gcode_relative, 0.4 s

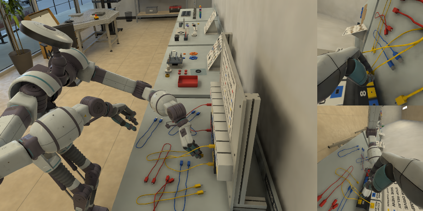R 537 -204 1141, 65 4 -76, 1 100 6, 9, tips 21 37 154, 23 79 155, 9 54 92. L 852 -147 926, 63 -5 -77, 0 100 -6, 0, tips 21 -44 152, 25 -73 154, 9 -55 80. Base. Camera 837 -1181 1830, -15 85 -50, 99 14 -6

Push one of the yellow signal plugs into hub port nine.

T1 G91 G1 X0.0 Y0.0 Z0.0 A0.0 B0.0 C0.0 S8.4
T2 G91 G1 X10.2 Y-2.8 Z-13.2 A0.1 B-0.2 C-0.2 S0.0
T2 M100 (middle) 0.0 -1.0 -0.9
